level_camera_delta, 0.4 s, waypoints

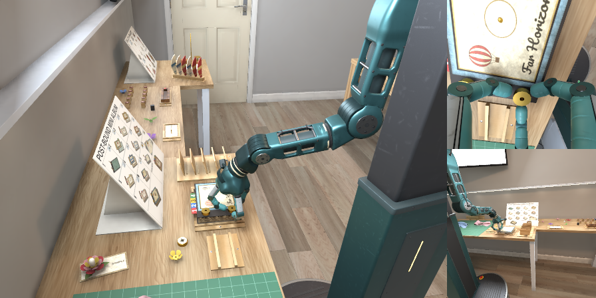R 34 681 762, 0 100 0, 98 0 -20, 31, tips 0 -24 136, 20 12 136, -21 12 137. Base. Camera 709, 1 52 86, 100 -1 0

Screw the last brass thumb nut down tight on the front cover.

R501500501500503500490t500505500i496498500m504497500 B500500499
